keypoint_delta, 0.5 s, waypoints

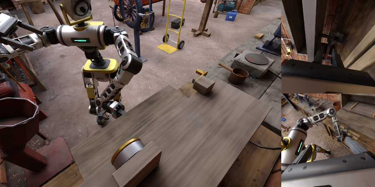R -445 240 540, 81 56 15, 12 10 -99, 110. L -72 607 372, 81 6 -58, -4 100 5, 28. Camera 1550, -2 73 68, 100 3 0

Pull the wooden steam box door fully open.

R499500500 L447508540483562509506510496
